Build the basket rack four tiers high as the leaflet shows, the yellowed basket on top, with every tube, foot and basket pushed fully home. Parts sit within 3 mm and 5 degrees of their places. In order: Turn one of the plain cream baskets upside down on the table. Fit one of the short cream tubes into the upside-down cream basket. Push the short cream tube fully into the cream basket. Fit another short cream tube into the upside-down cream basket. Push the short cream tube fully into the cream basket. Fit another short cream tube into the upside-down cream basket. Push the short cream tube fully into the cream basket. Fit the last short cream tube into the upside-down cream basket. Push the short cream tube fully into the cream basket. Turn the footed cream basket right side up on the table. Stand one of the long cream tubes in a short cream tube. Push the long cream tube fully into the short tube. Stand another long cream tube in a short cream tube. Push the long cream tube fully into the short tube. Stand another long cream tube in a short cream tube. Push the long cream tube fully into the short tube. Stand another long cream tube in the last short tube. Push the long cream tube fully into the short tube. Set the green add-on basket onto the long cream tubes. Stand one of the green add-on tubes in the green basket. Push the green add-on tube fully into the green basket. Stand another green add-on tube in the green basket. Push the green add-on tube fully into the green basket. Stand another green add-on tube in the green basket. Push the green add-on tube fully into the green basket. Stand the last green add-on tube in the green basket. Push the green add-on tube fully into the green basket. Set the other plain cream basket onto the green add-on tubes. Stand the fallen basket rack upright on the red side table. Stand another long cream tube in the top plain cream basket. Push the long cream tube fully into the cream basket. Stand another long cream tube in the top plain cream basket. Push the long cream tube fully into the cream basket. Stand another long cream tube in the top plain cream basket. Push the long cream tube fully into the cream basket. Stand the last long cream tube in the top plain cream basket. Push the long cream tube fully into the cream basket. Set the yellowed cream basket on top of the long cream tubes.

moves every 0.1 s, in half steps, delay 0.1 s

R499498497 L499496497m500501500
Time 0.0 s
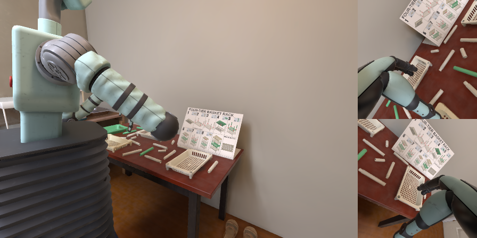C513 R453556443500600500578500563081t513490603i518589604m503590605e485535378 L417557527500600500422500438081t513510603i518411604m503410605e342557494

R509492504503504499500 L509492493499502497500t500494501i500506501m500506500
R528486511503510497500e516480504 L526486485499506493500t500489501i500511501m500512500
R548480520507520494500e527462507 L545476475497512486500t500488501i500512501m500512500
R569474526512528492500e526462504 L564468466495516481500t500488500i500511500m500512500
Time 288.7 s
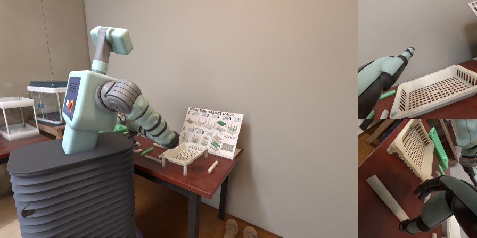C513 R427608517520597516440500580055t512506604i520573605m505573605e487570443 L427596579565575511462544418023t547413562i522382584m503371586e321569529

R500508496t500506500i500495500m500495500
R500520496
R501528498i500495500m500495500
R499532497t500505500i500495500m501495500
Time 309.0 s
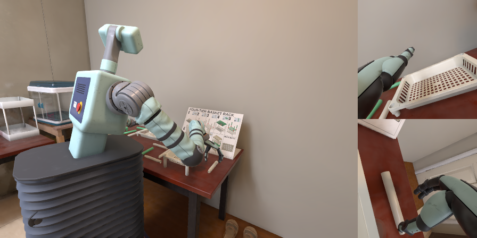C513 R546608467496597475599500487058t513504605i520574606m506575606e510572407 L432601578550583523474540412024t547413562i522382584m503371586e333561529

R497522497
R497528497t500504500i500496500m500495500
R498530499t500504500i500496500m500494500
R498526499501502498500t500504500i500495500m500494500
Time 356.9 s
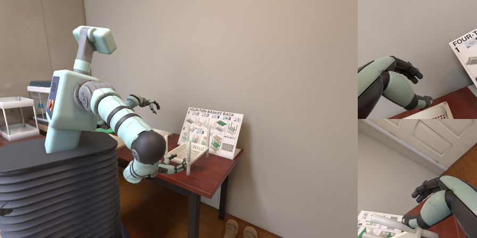C513 R500588428563479575577533445036t513515605i521564605m506563605e474545359 L458559561548582530473547416038t513485605i520435606m505435605e370579542

R519490460522528509500 L433528574495466507500e467512497
R519490460523530507500 L432530571495466507500e467510495
R519488460521528507500 L429530568495466507500e467510495
R515490463518524508500 L426532565495466507500e468510493
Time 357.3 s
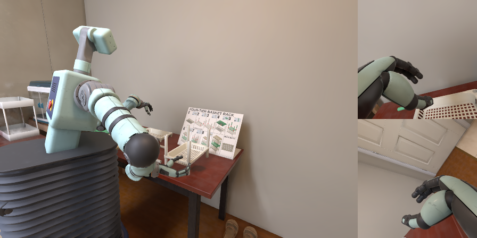C513 R505587419577473558563546437036t513515605i521564605m506563605e471545356 L445565575537585537491543410038t513485605i520435606m505435605e364581541

R511492472515520506500 L423534561497468507500e468510493
R507494483510514502500 L421534556497468507500e468510493
R503496493 L420534553496468509500e472508490
R501496498502502501500 L417534550496466509500e472506490
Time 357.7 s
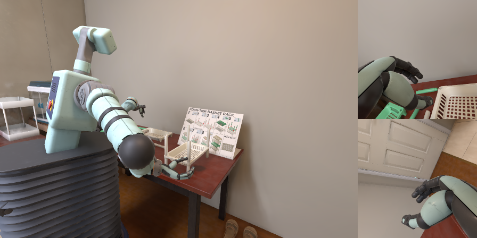C513 R508586412586471542551556435036t513515605i521564605m506563605e468545354 L428573589524588541511539409038t513485605i520435606m505435605e356583539

L414534545496466509500e472506490
L413534542496468509500e474506489
L410534539496468509500e474506489
L408534533495466511500e477506488
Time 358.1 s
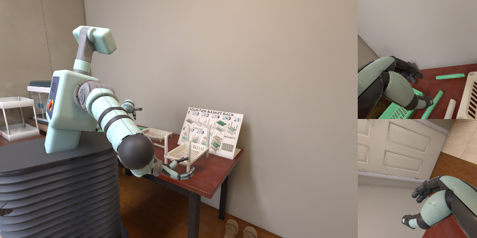C513 R509586412586471541550557435036t513515605i521564605m506563605e468545354 L406582600506591542533538413038t513485605i520435606m505435605e348585536

L408534529497466512500e479504489
L407532526497468512500e479504489
L407532522497468514500e481504488
L406532518497466514500e483504489
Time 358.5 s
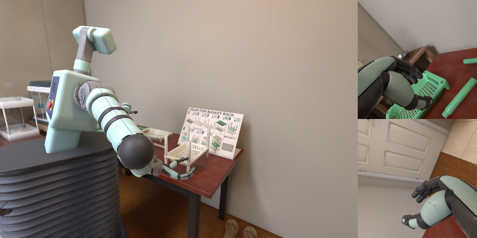C513 R509586412586471541550557435036t513515605i521564605m506563605e468545354 L388589606490592539549538422038t513485605i520435606m505435605e344586534

L412536513497468512500e484502491
L422540511497472512500
L440544508499478508500
L459548505500486506500
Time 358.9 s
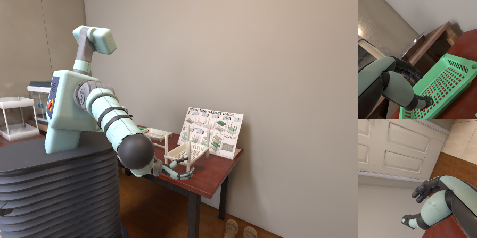C513 R509586412586471542550557435036t513515605i521564605m506563605e468545354 L368597609473591532562542434038t513485605i520435606m505435605e339586532

L478540502498492504500
L491526501
hold
L498500499
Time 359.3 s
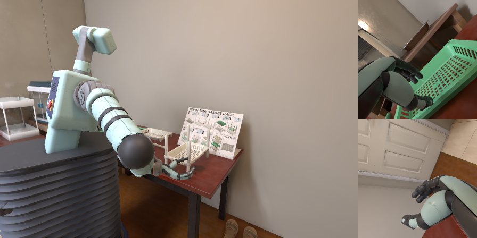C513 R509586412586471542550557435036t513515605i521564605m506563605e468545354 L362606610468590529566543438038t513485605i520435606m505435605e338587530

hold
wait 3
L501498498
hold
hold
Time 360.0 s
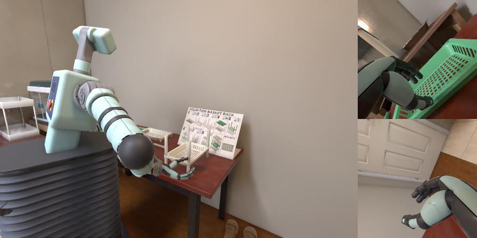C513 R509586412586471541550557435036t513515605i521564605m506563605e468545354 L362607610469590529566543438038t513485605i520435606m505435605e338587530

hold
L498506499
L498516499
L498524499e497498503
L498528499e494498504
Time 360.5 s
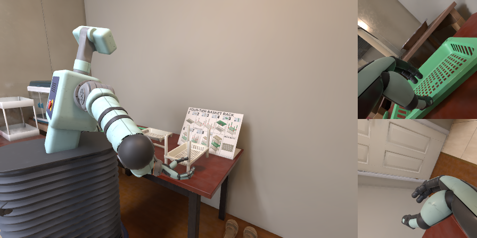C513 R509586412586471541550557435036t513515605i521564605m506563605e468545354 L362609610469590529566543438038t513485605i520435606m505435605e338587530

L498526499
L498522499
L498516499
L499508497
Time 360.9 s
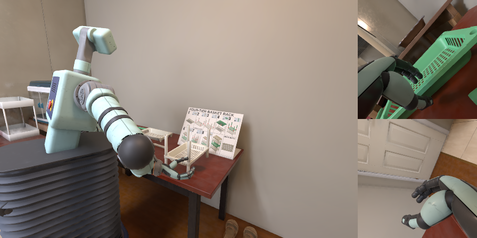C513 R509586412586471541550557435036t513515605i521564605m506563605e468545354 L362615610468590529566543438038t513485605i520435606m505435605e337587530

L501502498
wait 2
L498498499
Lt500496500i500504500m500503500
Lt500494500i500507500m500505500
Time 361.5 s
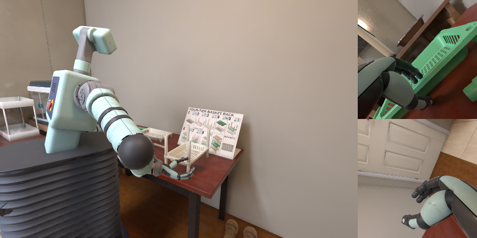C513 R509586412586471541550557435036t513515605i521564605m506563605e468545354 L363616609469590529566543438038t513485605i520435606m505435605e337587530

Lt500494500m500505500
Lt500494500i500507500m500505500
Lt500495500i500507500m500505500
Lt500495500i500507500m500505500
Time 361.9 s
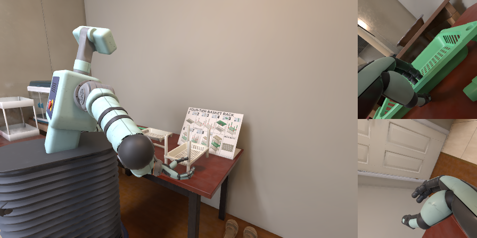C513 R509586412586471541550557435036t513515605i521564605m506563605e468545354 L363616609469590529566543438025t513479605i520443606m505441605e337587530

Lt499495500i500507500m500505500
Lt499495500i500507500m500505500
Lt500495500i500507499m500505500
Lt500494500i500507499m500505500
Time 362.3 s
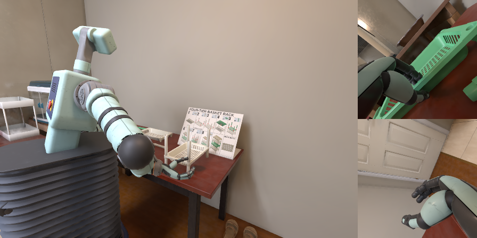C513 R509586412586471541550557435036t513515605i521564605m506563605e468545354 L363616609469590529566543438011t513473605i520451606m505447605e337587530

Lt500494500m500505500
Lt500494500i500502500m500505500
Lt500499499i499501499m500505499
Lt500498499i499503499m500503500
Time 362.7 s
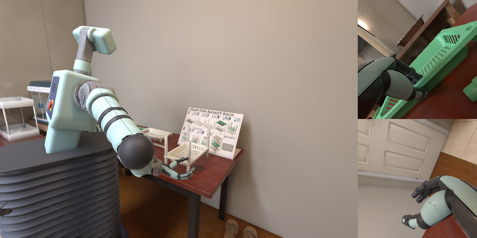C513 R509586412586471541550557435036t513515605i521564605m506563605e468545354 L363616609469590529566543438002t513469606i521455606m505453606e337587530

Lt501486495i498508497m500504497
Lt503475489i497513495m500508495
Lt504469484i495516493m499512493
Lt503471485i494517492m499512493
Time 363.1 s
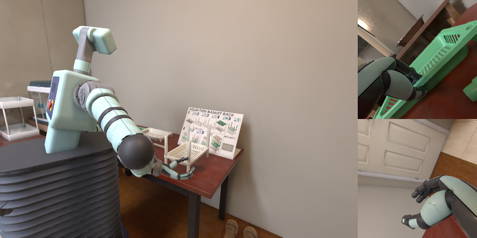C513 R509586412586471541550557435036t513515605i521564605m506563605e468545354 L363616609468590529566543438000t513466604i521456606m506455605e337587530

Lt503473486
hold
hold
hold
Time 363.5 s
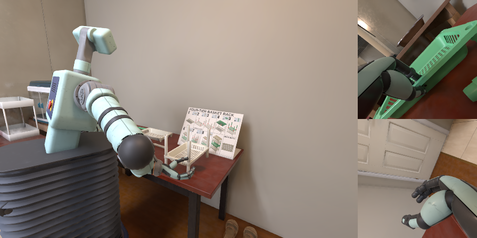C513 R509586412586471541550557435036t513515605i521564605m506563605e468545354 L363616609468590530565544438000t512465604i520456606m501455604e337587530

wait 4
Li495518491m503513492
hold
hold
L498494499500500500500m500512493
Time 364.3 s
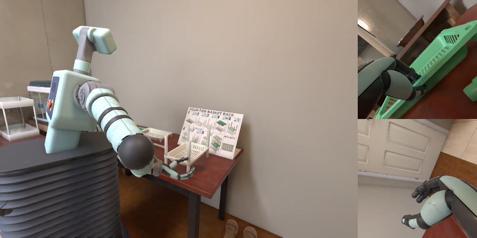C513 R509586412586471541550557435036t513515605i521564605m506563605e468545354 L363616609468590530565544438000t512465604i520456606m504455604e337587530

L500486500504500502500
L500476500507500505500
L498468499507500509500
L499464497509498510500
